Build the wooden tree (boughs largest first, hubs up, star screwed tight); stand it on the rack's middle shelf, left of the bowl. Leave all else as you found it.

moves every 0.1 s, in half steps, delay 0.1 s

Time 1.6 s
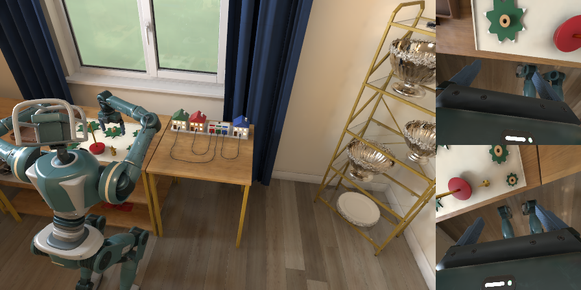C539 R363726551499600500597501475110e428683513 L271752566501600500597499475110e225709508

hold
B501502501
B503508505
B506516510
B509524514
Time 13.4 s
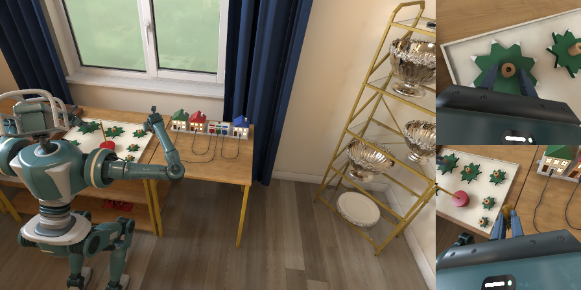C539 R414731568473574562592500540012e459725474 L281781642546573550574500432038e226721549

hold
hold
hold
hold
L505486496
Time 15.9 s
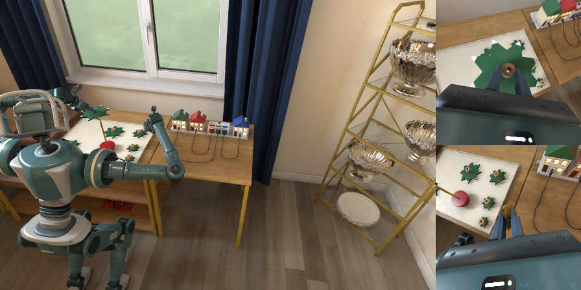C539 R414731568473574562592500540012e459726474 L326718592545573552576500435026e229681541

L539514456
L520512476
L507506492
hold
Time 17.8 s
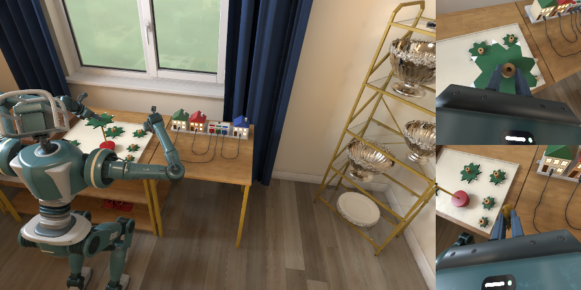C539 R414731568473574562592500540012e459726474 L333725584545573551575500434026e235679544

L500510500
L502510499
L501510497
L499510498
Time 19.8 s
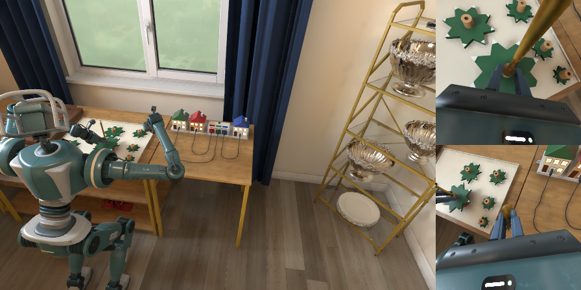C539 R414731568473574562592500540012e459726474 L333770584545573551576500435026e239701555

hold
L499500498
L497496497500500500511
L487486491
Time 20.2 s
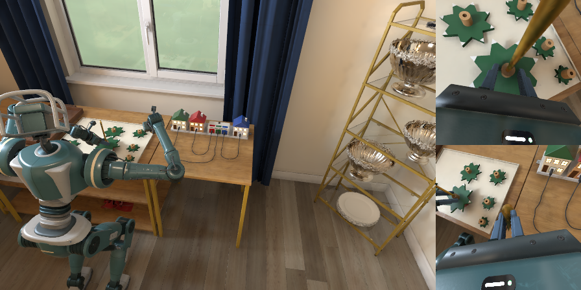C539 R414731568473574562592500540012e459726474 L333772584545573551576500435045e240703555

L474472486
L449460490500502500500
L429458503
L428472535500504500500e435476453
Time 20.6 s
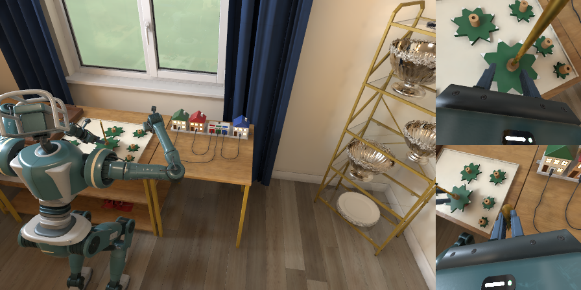C539 R414731568473574562592500540012e459726474 L326765582545573551575500434051e233700552

L444488565
L470502590500504500500
L494508599
L512514600500504500500
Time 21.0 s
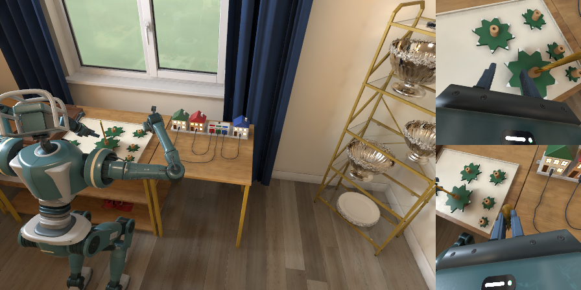C539 R413731568473574562592500539012e459725474 L316763597547573550573500432051e224696545

L521518596e558500535
L522522593501502502500e562504536
L523526586501502502500e562518536
L519528566500502500500e547522527
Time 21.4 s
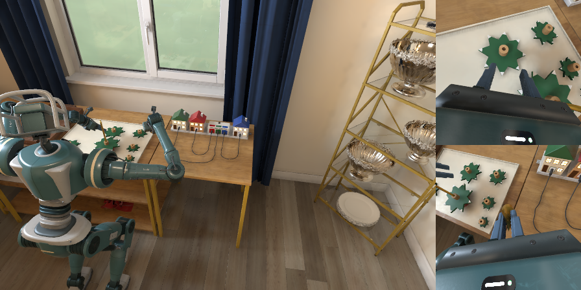C539 R414732568474574562592500539012e459726474 L320767617547573549572500431051e235697552

L515524544
L509514520
hold
hold
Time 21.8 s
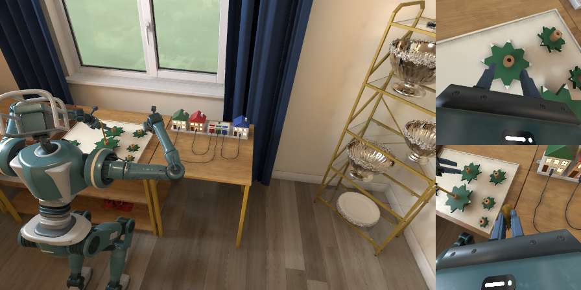C539 R414731568473574562592500540012e459726474 L323771625548573549572500430051e242701556

L500500500
hold
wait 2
L510512507500500500492
L518526516
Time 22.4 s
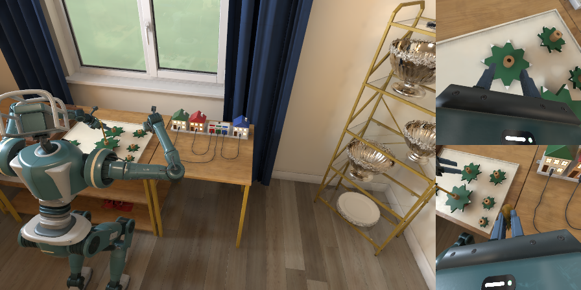C539 R414731568473574562592500540012e459726474 L323771625548573549572500430051e243701556

L523534522
L521532523
L518526520
L516522515
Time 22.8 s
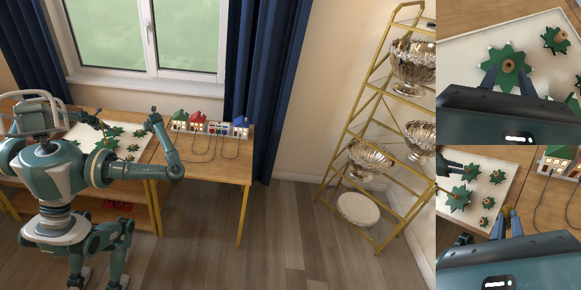C539 R414731568474574562592500539012e459726474 L327777629548573549572500430043e248706559

L509514509
hold
hold
L500500500500500500474
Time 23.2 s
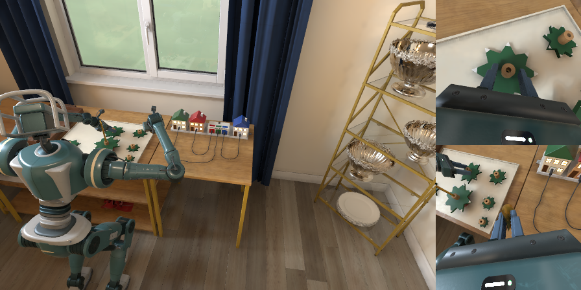C539 R414731568473574562592500540012e459726474 L329781631548573549572500430043e251709560

hold
L500500500
hold
hold
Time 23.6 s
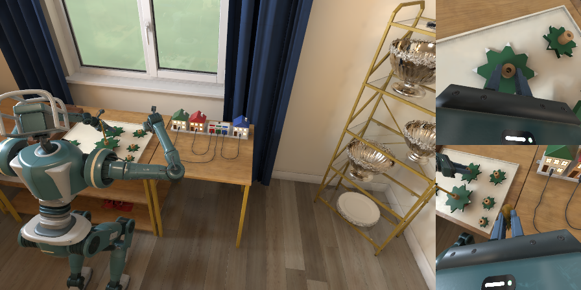C539 R414731568473574562592500540012e459726474 L329781631548573549572500430027e251709560

hold
L500496500
L499474498
L498448496e490466493
L500418491e486448489
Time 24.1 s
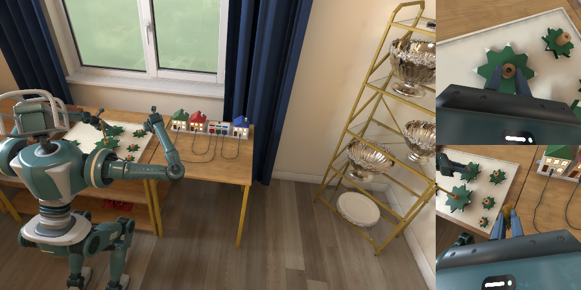C539 R414732568473574562592500540012e459726474 L329777631548573549572500430027e251708560

L501400487
L501390482500498500500
L498388481
L501390478500498500500e486444478
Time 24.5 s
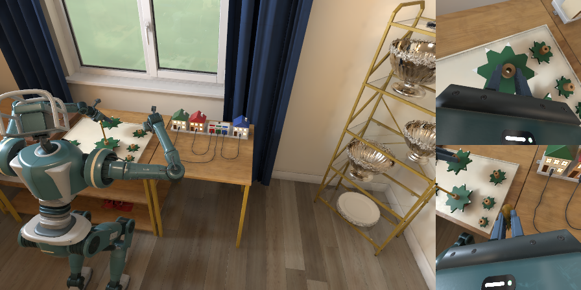C539 R414731568473574562592500540012e459726474 L329757627547573549572500431027e247697557

L499390474500498500500e487442475
L500392467500496500500e488444473
L501398458e488450473
L505408443500498500500e485448467
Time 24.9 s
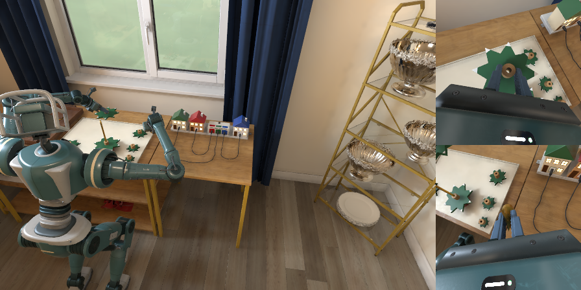C539 R414732568473574562592500540012e459726474 L329734621546573550574500432027e244686551

L506420427500498500500
L510444410500496500500
L512466400
L514488395500498500500e488460464
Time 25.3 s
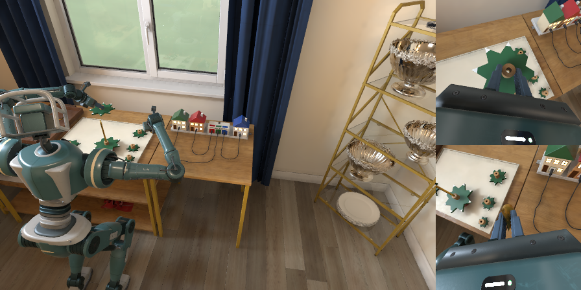C539 R414731568473574562592500540012e459726474 L330719605545573551575500434027e240675544

L516504399500498500500e494464468
L512518420e499476478
L507524447
L502518475
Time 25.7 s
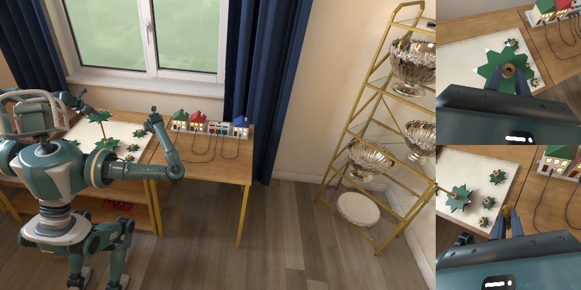C539 R414731568473574562592500540012e459726474 L333720586545573552576500435027e238668538

hold
hold
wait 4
L502502499
L502506499
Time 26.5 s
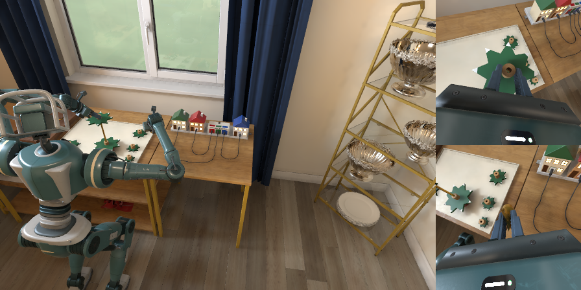C539 R414731568473574562592500540012e459726474 L333722584545573552575500434027e237668537

L500510500
L500512500
L500512500
L500512500
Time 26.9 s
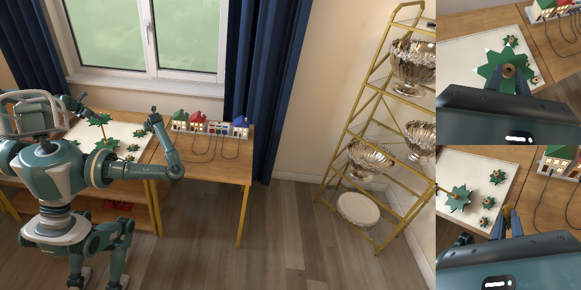C539 R414731568473574562592500540012e459726474 L333724584545573552576500434027e238669538

L500512500
L500512500
L500512500
L500512500
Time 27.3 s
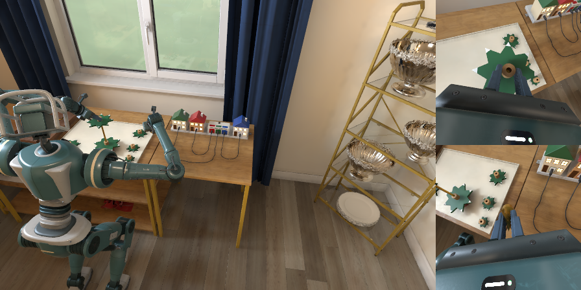C539 R414731568473574562592500540012e459726474 L333726584545573552575500434027e238669539

L500508500
hold
hold
L499524498
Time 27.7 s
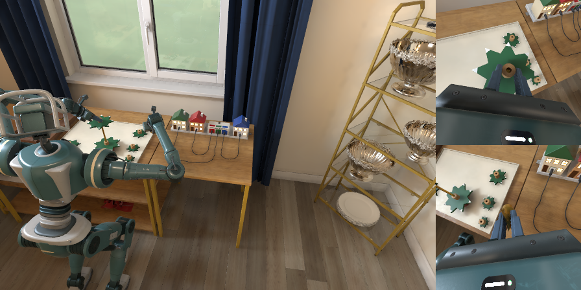C539 R414731568473574562592500540012e459726474 L333728584545573552575500434027e238670539

L500550500e508510514
L500576500e514520522
L500588500e514532531
L500592500e512544536
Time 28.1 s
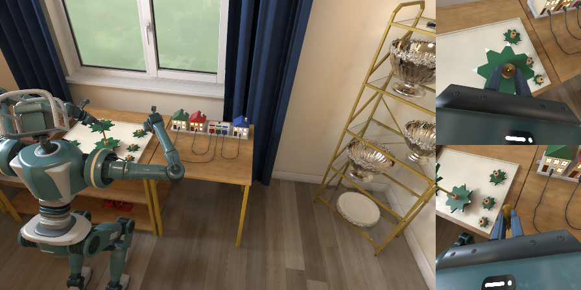C539 R414731568473574562592500539012e459726474 L334737584545573552575500434027e240672542

L500590500e512550536
L499582498e510550533
L499570498
L500550500
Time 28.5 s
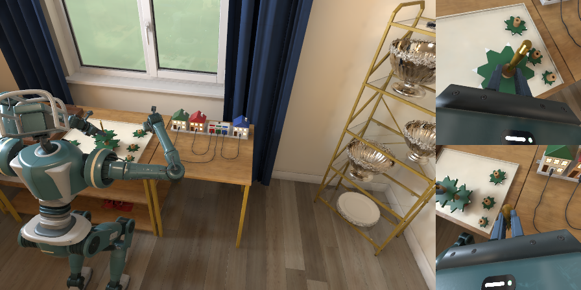C539 R414732568473574562592500540012e459726474 L334756584545573552576500435027e243682549

L500534500500500500514
L500516500
hold
hold
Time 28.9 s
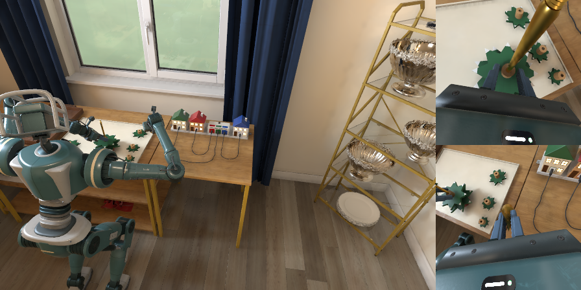C539 R414731568473574562592500540012e459726474 L334764584545573552576500435041e243688552

L497498499500500500511
L486486489
L470474478
L444468473
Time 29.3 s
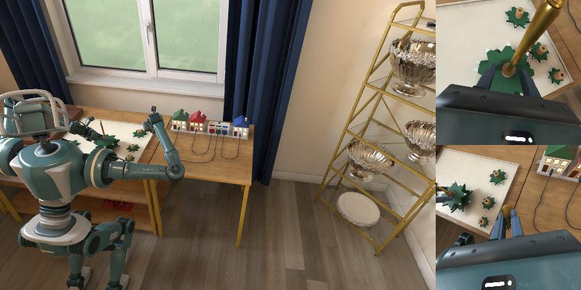C539 R414732568473574562592500540012e459726474 L333763584545573552576500435052e242688552

L419472475e406502448
L404486482498502501500e387532439
L399502491e384560432
L397514500e390572422
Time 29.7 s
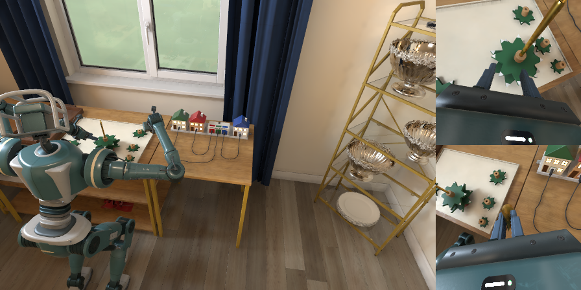C539 R414731568473574562592500540012e459725474 L317757579545573552575500434052e224689542

L397518505500502500500e403576412
L398520507e419574407
L398522507e432566403
L399526508
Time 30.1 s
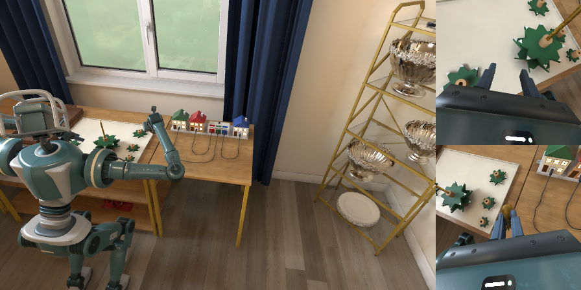C539 R414731568473574562592500540012e459726474 L296761579546573551575500433052e203704524

L399528510
L403530513500502500500
L407530513
L427528513
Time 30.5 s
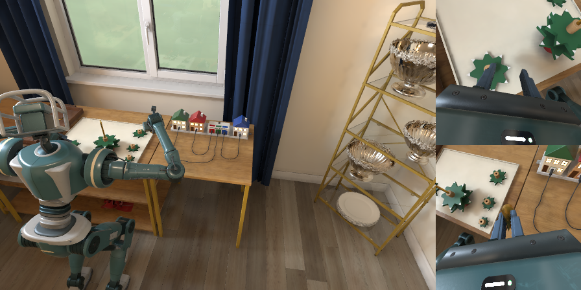C539 R414731568473574562592500540012e459725474 L275767582546573551574500433052e194714505

L453522512
L477514508
hold
hold
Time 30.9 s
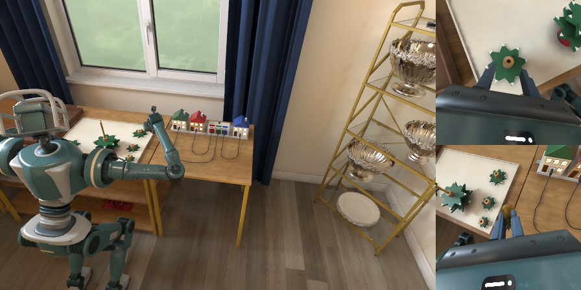C539 R414731568473574562592500539012e459725474 L263771584546573551574500433052e192717499

hold
hold
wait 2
L510512507500500500492
L517524514
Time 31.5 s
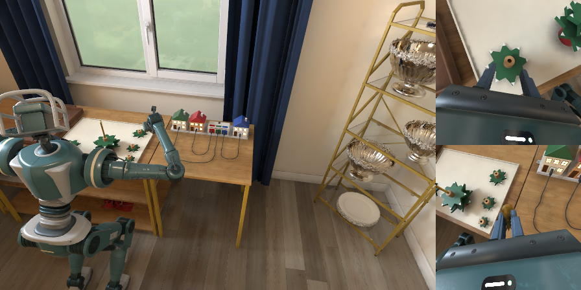C539 R414731568473574562592500540012e459725474 L263771584546573551574500433052e192717499

L522534519
L520532520
L519530518e509498540
L516524517e508500532
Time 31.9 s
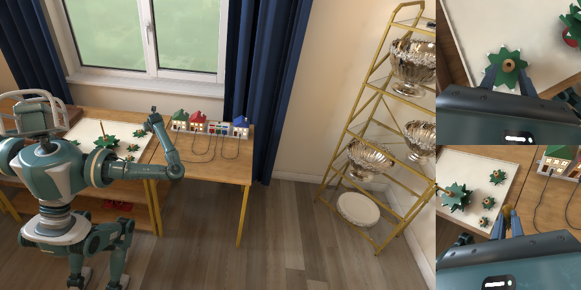C539 R414731568473574562592500539012e459725474 L267777587546573550574500433044e194715507

L509514509e504502518
Le501500506
hold
L498500501500500500474
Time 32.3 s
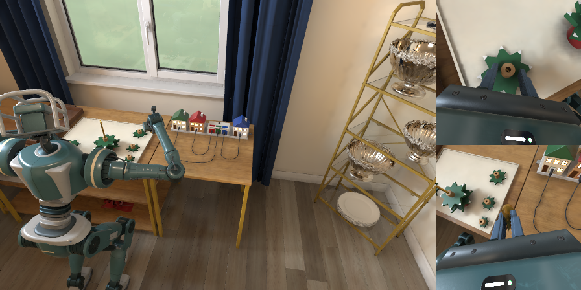C539 R414731568473574562592500540012e459726474 L270780589546573550574500433044e196715511

hold
L500500500
hold
hold
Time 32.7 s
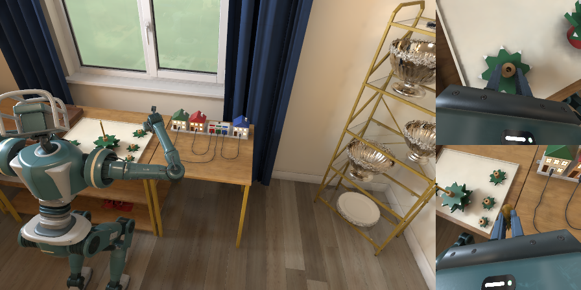C539 R414731568473574562592500540012e459726474 L269781590546573550574500433025e196715511

hold
L500496500
L504478500500500500490
L513454499
L528430498
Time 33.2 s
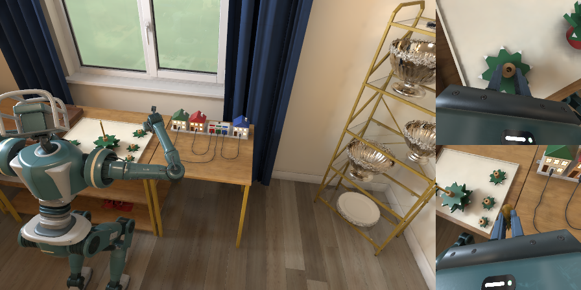C539 R414731568473574562592500540012e459726474 L270779590546573550574500433025e196715511

L542416496
L551410497
L556408497
L557410496
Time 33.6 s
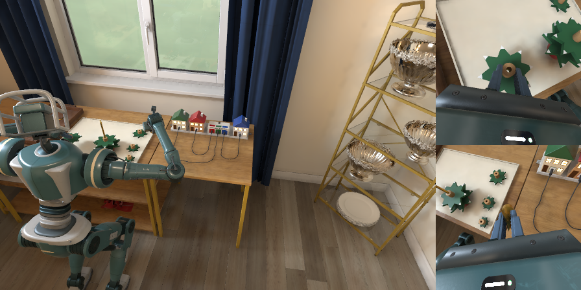C539 R414731568473574562592500539012e459726474 L277763589546573550574500433025e196712513

L557412496500498500500
L557410496e528454542
L557410496e532448541
L557412496e535446539
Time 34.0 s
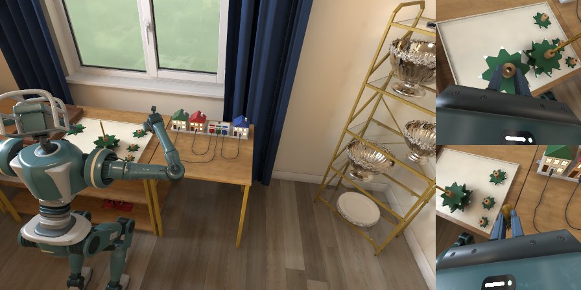C539 R413731568474574562592500539012e459726474 L289744588545573551575500434025e201705521

L561414494
L568420496
L576432494502498499500
L589450493
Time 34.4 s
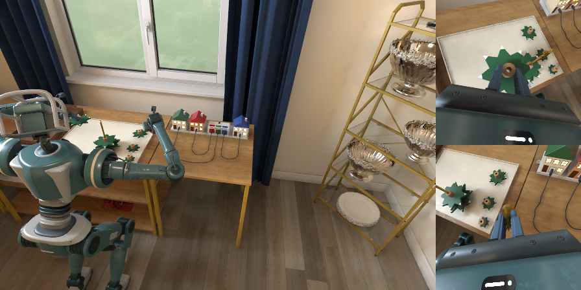C539 R414731568473574562592500539012e459726474 L302726587545573551575500434025e209693529

L597468491e579444548
L600488492500500500500e582452546
L595502492e582462542
L574516493
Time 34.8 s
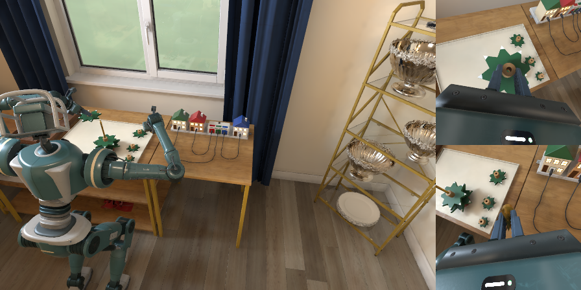C539 R414731568474574562592500539012e459726474 L322718585545573551575500434025e225682539

L550520495
L523514498
hold
hold
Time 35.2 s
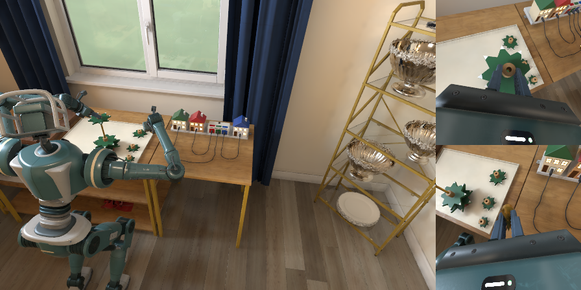C539 R414731568473574562592500540012e459726474 L334722584545573551575500434025e235680545

hold
L500500500
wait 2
L498502501
L496506502
L496510502
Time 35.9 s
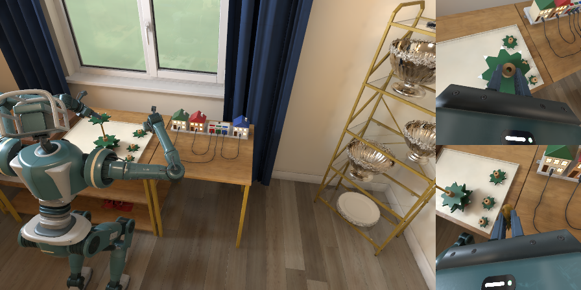C539 R414731568473574562592500540012e459726474 L333722584545573551575500434025e235680545

L498510501
L500510500
L500510500
L499510498
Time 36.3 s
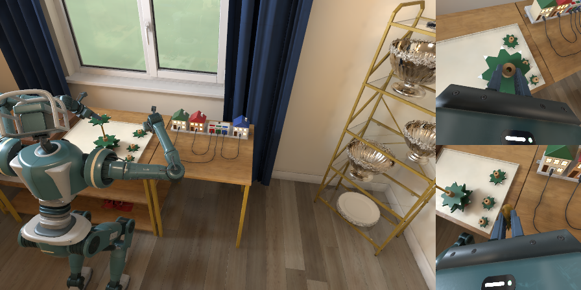C539 R414731568473574562592500540012e459726474 L333724584545573551575500434025e235681545

L499510498
L500510500
L500512500
L500512500
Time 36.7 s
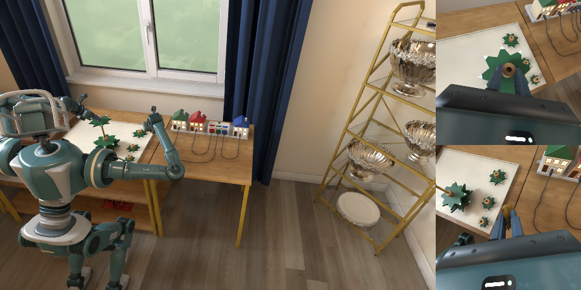C539 R414731568473574562592500540012e459726474 L333726584545573551575500434025e235682545

L500510500
L498508501
hold
hold
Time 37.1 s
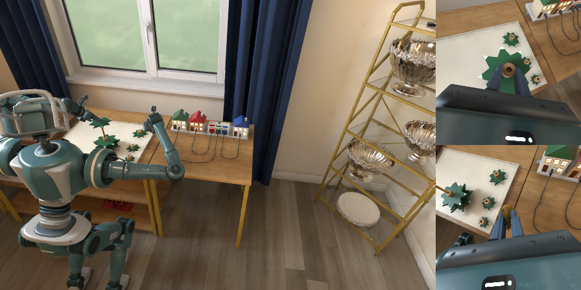C539 R414731568473574562592500540012e459726474 L333728584545573551575500434025e235683546

hold
L500518500
L500538500
L500560500e505518511
L500570500
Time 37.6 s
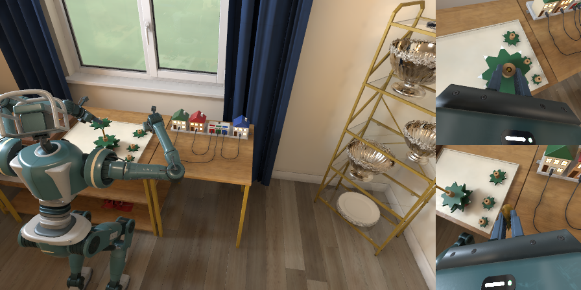C539 R414731568473574562592500540012e459726474 L333732584545573551575500434025e235684547

L499578498
L502576499
L502566499
L500550500
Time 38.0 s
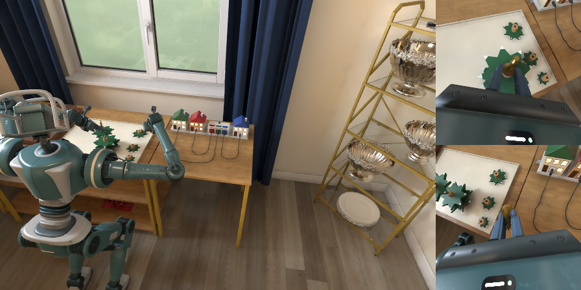C539 R414731568473574562592500540012e459726474 L333747584545573551576500434025e236691550

L499536498e505514506
L499526498500500500516
L500514500
hold
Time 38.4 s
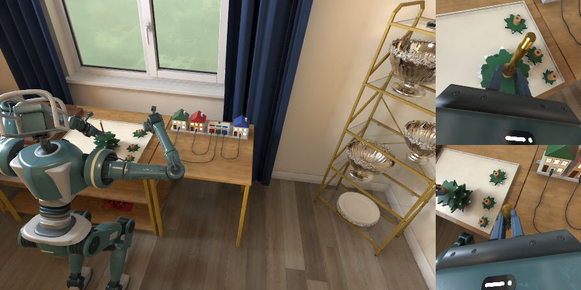C539 R414731568473574562592500540012e459726474 L333756584545573551576500434027e237695552

L500500500
L498498496500500500511
L493484484500498500500
L490470469500496500500
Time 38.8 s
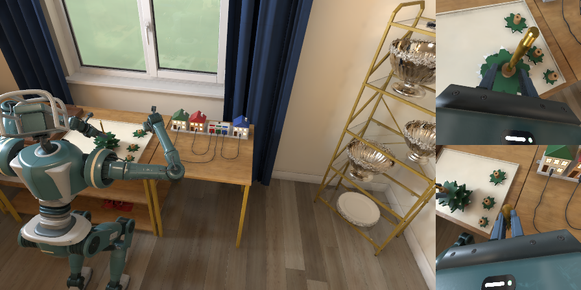C539 R414731568473574562592500540012e459726474 L333757584545573551575500434050e237696552

L507462447500488500500
L528466435500480500500
L560478449500476500500e599466525
L582494483500474500500e628478530
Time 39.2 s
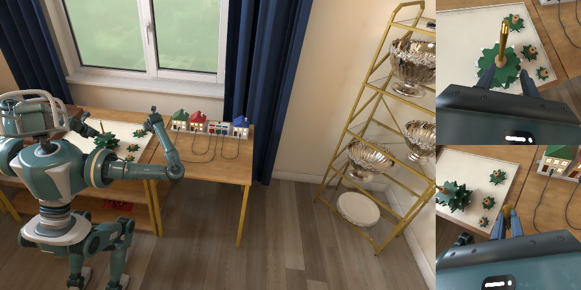C539 R413731568474574562592500539012e459726474 L334750574541573555581500441052e240691552

L590506525500474500500e628494526
L582514555500474500500e609510517
L571520575502474499500e593522513
L562526584502474499500e583530509
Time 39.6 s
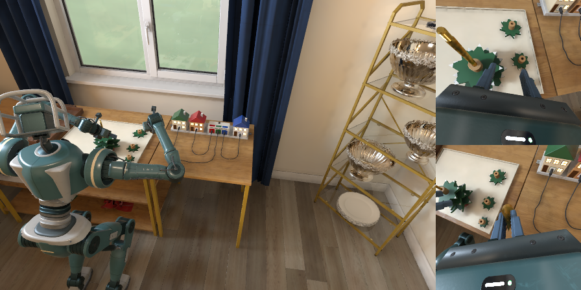C539 R414731568474574562592500539012e459726474 L352750577529573561590500457052e265689557

L551530589502476499500e575534506
L546536593500476500500e573540502
L542540593500476500500
L540544589502476499500
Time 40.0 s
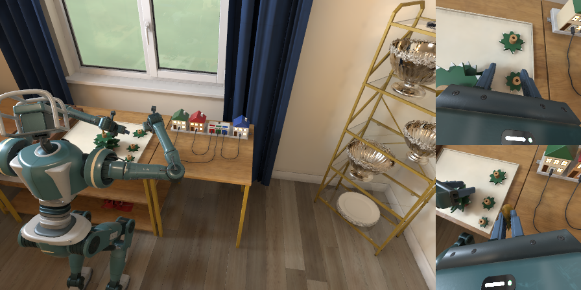C539 R414731568474574562592500539012e459726474 L363757595517573566597500475052e282696558

L536550589502474499500
L531550583502478499500
L523544566502486499500
L514532546
